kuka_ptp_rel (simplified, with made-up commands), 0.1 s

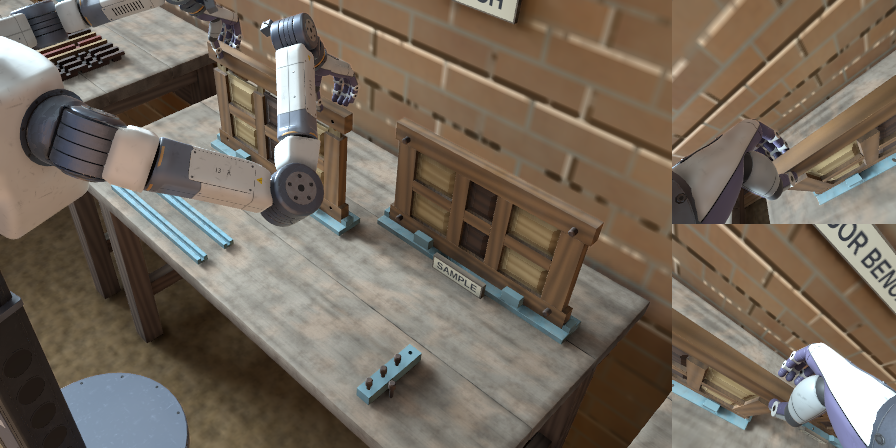R joints 51 41 -30 101 36 -97 39, 620 -301 325, 0 0 -100, 98 -22 0, 35, tips 15 22 124, 21 72 126, 4 73 125, -13 72 121, -28 74 109. L joints 76 19 -65 76 49 -76 37, 698 54 311, 0 0 -100, -97 23 0, 20, tips 15 -28 124, 22 -62 125, 4 -63 125, -13 -62 122, -28 -61 109. Torso joints 740. Base. Camera -447 -1008 1098, 63 40 -66, 55 -84 1

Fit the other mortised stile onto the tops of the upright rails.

R: PTP_REL {A1 -0.51, A2 0.01, A3 -0.09, A4 -0.07, A5 -0.26, A6 0.55, A7 0.08}
R: GRIP(27.6)
R: SET_thumb({thumb_x 0.1, thumb_y 1.7, thumb_z 0.0})
R: SET_index({index_x 0.0, index_y -2.9, index_z 0.0})
R: SET_middle({middle_x 0.0, middle_y -1.9, middle_z 0.0})
R: SET_ring({ring_x 0.0, ring_y -2.5, ring_z 0.0})
R: SET_little({little_x 0.0, little_y -2.1, little_z 0.0})
L: GRIP(5.2)
